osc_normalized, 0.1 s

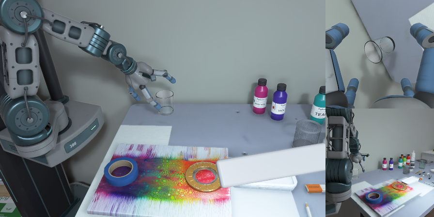R 339 306 162, 19 59 -78, -84 -31 -44, 146, tips 0 -83 157, 82 0 158, 0 83 158, -83 0 158. Camera 824 -513 634, -42 75 -51, 89 44 -8

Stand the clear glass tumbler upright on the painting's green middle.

[-0.021, 0.115, -0.042, 0.003, -0.003, 0.047, -0.83, 0.000, 0.000, 0.000, 0.000, 0.000, 0.000, 0.000, 0.000, 0.000, 0.000, 0.000, 0.000]
